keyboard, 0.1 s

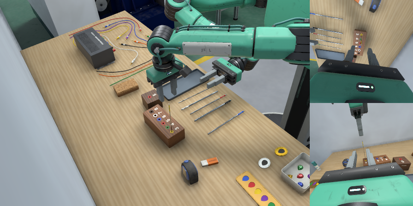R 109 687 784, -84 1 -54, -54 0 84, 30. L -32 652 699, 0 100 -1, -84 -1 -54, 40. Camera 907, -8 70 71, 99 11 0

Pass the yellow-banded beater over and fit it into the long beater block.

L> r5 s1
